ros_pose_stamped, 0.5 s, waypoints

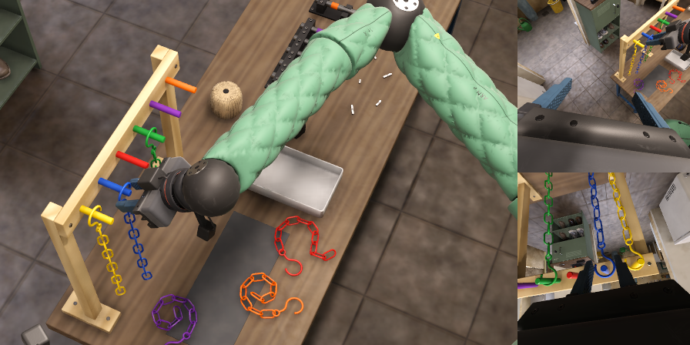R 850 -96 416, 76 -7 -65, 9 100 0, 37. L 796 268 621, 56 -47 -68, -81 -51 -31, 110. Camera 417 520 1665, 17 -50 -85, -95 -32 0
right_pose: {position: {x: 0.8503, y: -0.0960, z: 0.4162}, orientation: {x: 0.041, y: 0.907, z: -0.021, w: 0.418}}
right_gripper: {position: 0.0373}
left_pose: {position: {x: 0.7960, y: 0.2677, z: 0.6207}, orientation: {x: 0.774, y: -0.493, z: 0.395, w: 0.054}}
left_gripper: {position: 0.1100}

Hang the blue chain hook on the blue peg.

right_pose: {position: {x: 0.8617, y: -0.0984, z: 0.4122}, orientation: {x: 0.041, y: 0.907, z: -0.021, w: 0.420}}
right_gripper: {position: 0.0273}
left_pose: {position: {x: 0.7956, y: 0.2674, z: 0.6210}, orientation: {x: 0.774, y: -0.493, z: 0.395, w: 0.054}}
